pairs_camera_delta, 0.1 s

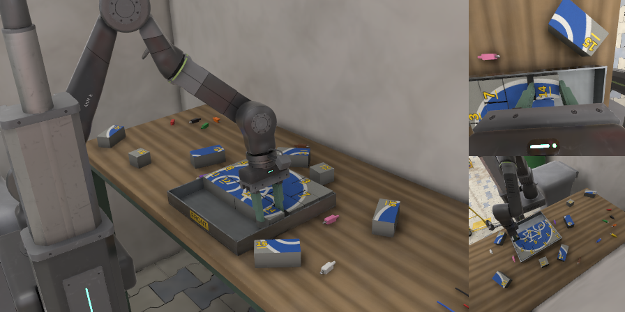R 83 130 1225, 15 94 31, -80 30 -51, 48. Camera 1555, -7 -90 -43

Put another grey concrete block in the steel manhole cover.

position x=+0 y=+4 z=+1 rotation rx=+0.6 ry=+0.1 rz=-0.4 grip=+15
